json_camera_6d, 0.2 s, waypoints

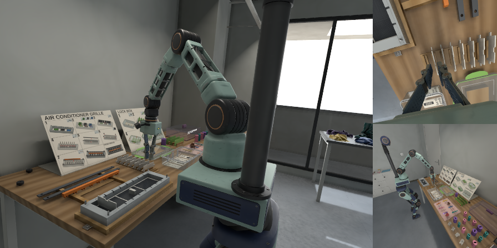R -195 165 1083, -8 98 17, -88 -15 44, 17. Base. Camera 1211, 8 -98 -17
{"arm": {"position": [-0.195, 0.165, 1.083], "rotation": [-0.460, 0.115, -0.881, -0.884, -0.154, 0.441], "gripper": 0.017}, "base": [0.000, 0.000, 0.000]}

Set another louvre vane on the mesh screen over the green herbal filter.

{"arm": {"position": [-0.195, 0.170, 1.085], "rotation": [-0.484, 0.117, -0.867, -0.870, -0.165, 0.464], "gripper": 0.017}, "base": [0.000, 0.000, 0.000]}
